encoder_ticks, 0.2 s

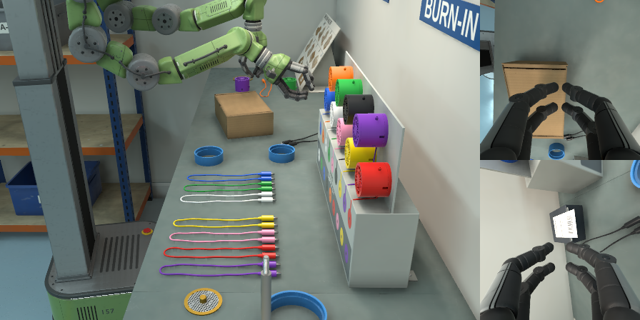R joints -3 -3 47 66 139 69 7, 709 -248 172, 77 -28 -57, -53 21 -82, 18, tips 19 -17 147, 18 17 147, -18 17 146, -18 -16 147. L joints -19 23 52 34 126 141 -33, 591 25 162, 0 -1 -100, 100 5 0, 4, tips 18 10 146, 18 -10 146, -18 -11 146, -18 11 147. Torso joints 703. Base. Camera 289 -1610 608, 13 89 -43, 99 -16 -2
2017,2011,2585,2802,3632,2832,2128,18,19,-17,147,18,17,147,-18,17,146,-18,-16,147,1837,2308,2645,2438,3479,3652,1673,4,18,10,146,18,-10,146,-18,-11,146,-18,11,147,703,0,0,2048

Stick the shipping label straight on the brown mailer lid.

2026,2023,2557,2793,3630,2743,2114,18,19,-17,147,18,17,146,-18,17,146,-18,-17,147,1837,2312,2644,2433,3479,3650,1665,4,18,11,146,18,-10,147,-18,-11,146,-18,11,147,703,0,0,2048
